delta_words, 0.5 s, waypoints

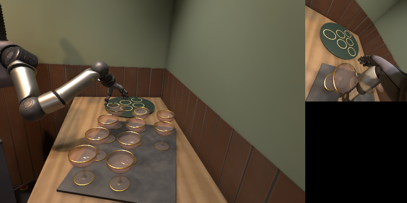R -154 375 898, 0 100 0, 61 0 79, 81, tips 13 -19 98, 18 98 99, 3 98 101, -11 99 97. Base. Camera 525, 3 37 93, 100 -8 0

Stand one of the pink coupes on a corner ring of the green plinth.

R down 12 away 1 tipaway 0t500500500i500500500m500499500r500500499 B500500500
